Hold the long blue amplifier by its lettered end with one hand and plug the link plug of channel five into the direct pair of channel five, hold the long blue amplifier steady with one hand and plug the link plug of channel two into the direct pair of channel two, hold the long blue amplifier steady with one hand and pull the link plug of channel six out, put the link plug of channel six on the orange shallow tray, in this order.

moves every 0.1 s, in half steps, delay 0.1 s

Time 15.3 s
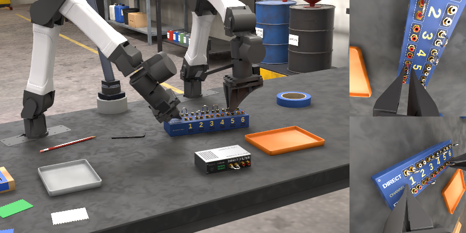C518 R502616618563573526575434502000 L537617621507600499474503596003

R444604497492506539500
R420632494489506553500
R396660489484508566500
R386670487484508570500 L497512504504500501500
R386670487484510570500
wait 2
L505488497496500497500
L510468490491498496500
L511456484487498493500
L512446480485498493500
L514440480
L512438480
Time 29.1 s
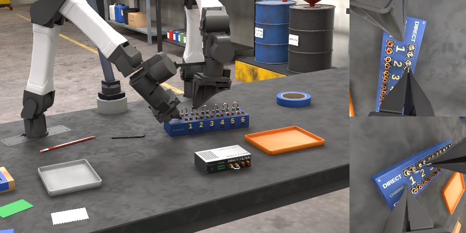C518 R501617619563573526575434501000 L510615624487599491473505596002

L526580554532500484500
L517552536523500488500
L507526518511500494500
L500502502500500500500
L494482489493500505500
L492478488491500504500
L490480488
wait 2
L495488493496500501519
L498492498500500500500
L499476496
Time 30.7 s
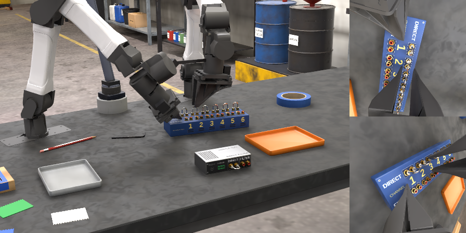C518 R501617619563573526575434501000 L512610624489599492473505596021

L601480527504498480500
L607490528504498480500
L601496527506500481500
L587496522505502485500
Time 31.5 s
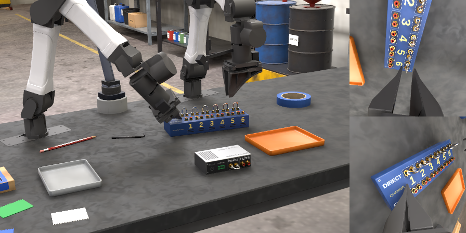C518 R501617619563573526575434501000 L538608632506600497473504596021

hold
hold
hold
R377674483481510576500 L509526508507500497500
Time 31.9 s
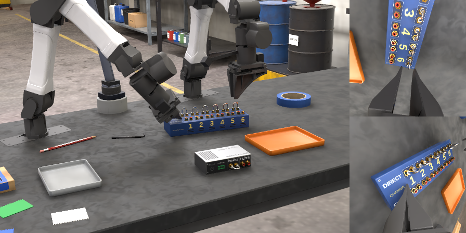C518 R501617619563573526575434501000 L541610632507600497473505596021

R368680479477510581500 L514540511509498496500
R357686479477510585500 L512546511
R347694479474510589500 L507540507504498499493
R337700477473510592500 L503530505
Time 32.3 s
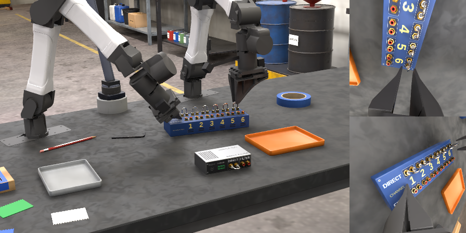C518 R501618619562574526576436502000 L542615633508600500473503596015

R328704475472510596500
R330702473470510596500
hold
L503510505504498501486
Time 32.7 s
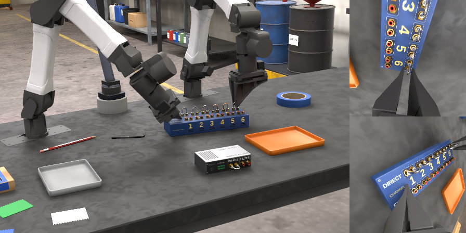C518 R500619619561575526577436502000 L542616633508600499473503596014

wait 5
L507492495498498498500
L511474488493498494500
L515462485489498492500
L518452481487498491500
L516448481486498491500
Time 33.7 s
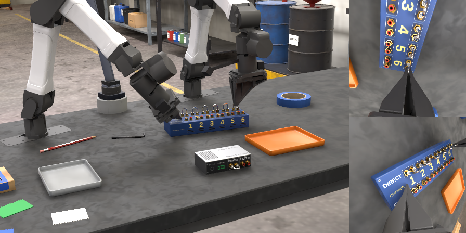C518 R500619619561575526577436502000 L543616634509600500473503596002

L516446481
L516446481
L514448482
L509464487489498494500
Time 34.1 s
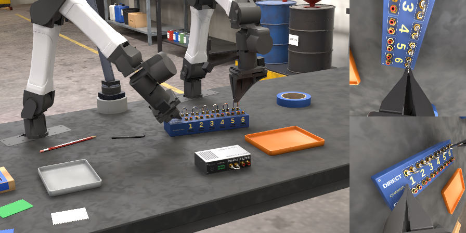C518 R500619619561575526577436502000 L543612633509600498473504596002

L502482498498500498500
L500484502502500500500
L497482504504500503500
hold
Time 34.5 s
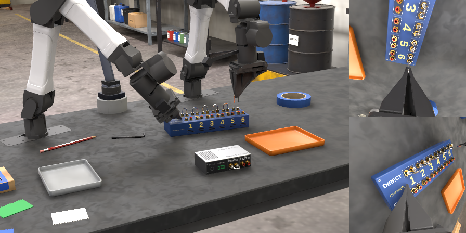C518 R500619619561575526577436502000 L542608633509600497473505596002

L500492500
L500496498502500500500
hold
hold
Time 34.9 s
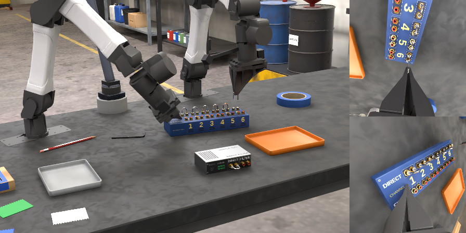C518 R500619619561575526577436502000 L542607633509600498473504596002

R366666477476510577500 L510484482494498499500
R402630480482510560500 L522470462486496497500
R428598483487508544500 L536466432473494494500
R453568488492506529500 L551472408463492490500
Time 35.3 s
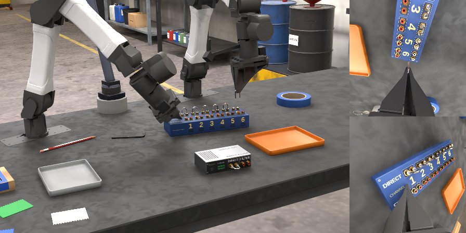C518 R502617618563573526575434502000 L545604628511599491472512595002

R476528495497502514500 L566486389455490489500
R496488499502500500500 L576500377449488488500
R496462501502498498500 L580518378447488487500
R488440498 L577534385447490487500
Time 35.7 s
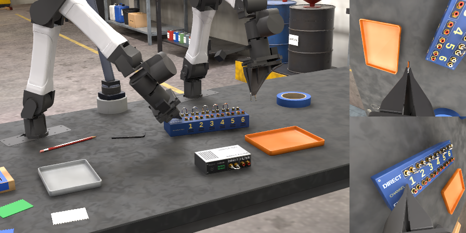C518 R501615618563572527575434501000 L557603609520592465469540586002

R476412487 L565550403453492488500
R468394477496500491514 L554560417461492492500
R457400473 L544562433467492493500
R450422475499500496529 L536558446472494496500
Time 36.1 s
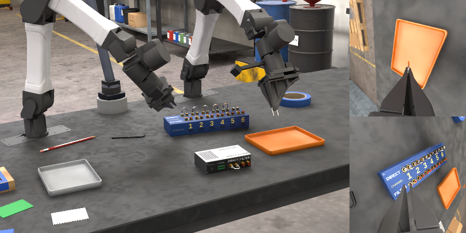C518 R495602616563573527575434502014 L567610593528577443469563571002

R449444479 L529552459480496498500
R458458483500498498500 L521542469
R476470489 L512532482496498501500
R489478494
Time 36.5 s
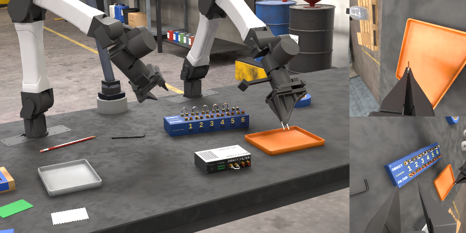C518 R488596613563573527575434501038 L571616587531572437469570565002

hold
hold
L502524500500500502500
L501542504502500500500
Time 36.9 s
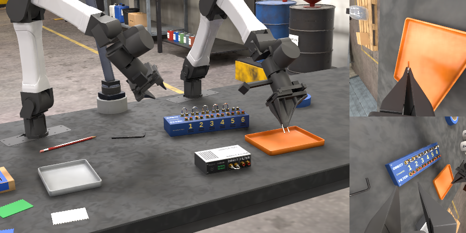C518 R488596613563573527575434502038 L571617586531572437469570565002

L500552508
L502550509
L503544507
L503536505
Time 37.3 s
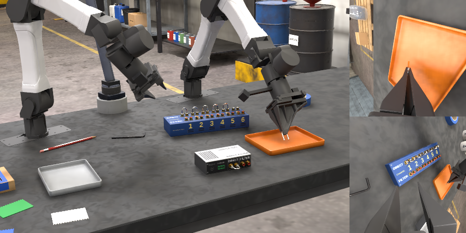C518 R488596613563573527575434502038 L571622587531572438469570565002

hold
hold
hold
L501512504502500500510
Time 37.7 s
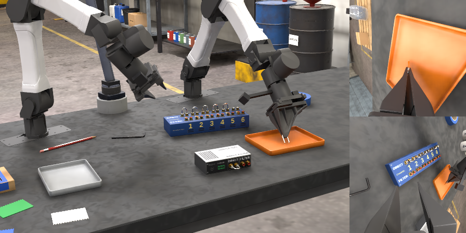C518 R488596613563573527575434502038 L571624587531571437469570564002

L500502500500500500500
L500496500
L502492502
L497486514
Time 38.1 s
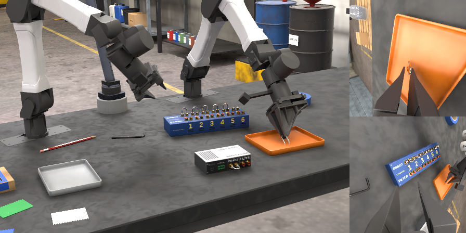C518 R488596613563573527575434502038 L571623587531571437469570565012

L489478526
L481460543
L479442553
L479426555500500500500
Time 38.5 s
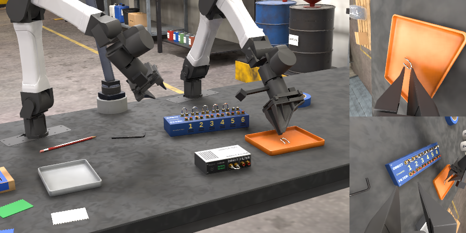C518 R488596613563573527575434502038 L569620591531572438469570565012

L474420556500500500513
L473426552
L476436548502502500512
L482450539
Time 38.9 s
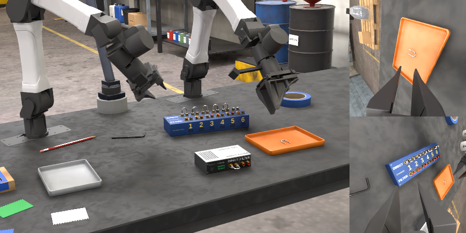C518 R488596613563573527575434502038 L565607599532571437470571564036

L487462532
L489476522
L493488515
hold
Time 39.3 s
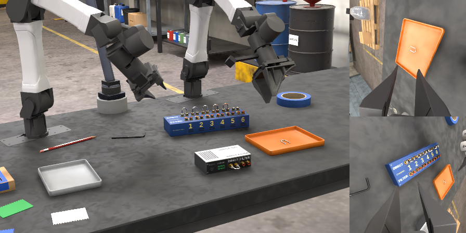C518 R488596613563573527575434502038 L563601602531571437470570565037

hold
hold
hold
hold
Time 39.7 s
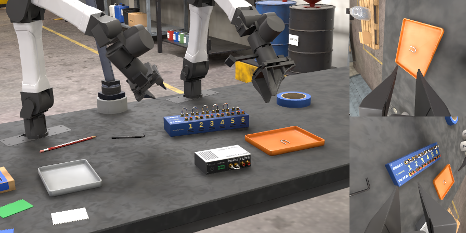C518 R488596613563573527575434502038 L563601602531571437470570565037

hold
hold
hold
hold
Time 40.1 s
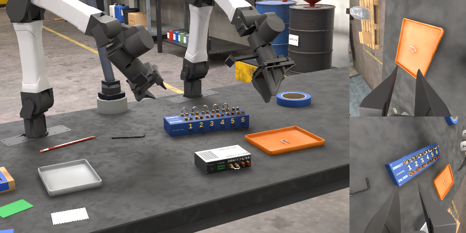C518 R488596613563573527575434502038 L563601602531571437470570565037

done
